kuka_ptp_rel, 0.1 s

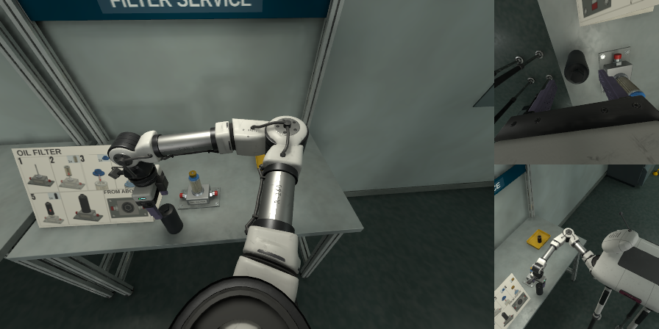R joints 26 100 -90 117 -82 86 -1, 607 236 159, 1 -1 -100, 100 2 1, 79. Torso joints 664. Base. Head -5 44. Camera 251 -7 659, 71 -6 -70, -9 -100 0

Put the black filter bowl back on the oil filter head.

PTP_REL {A1 -0.21, A2 -0.79, A3 -1.43, A4 0.14, A5 -1.38, A6 -0.94, A7 0.30}
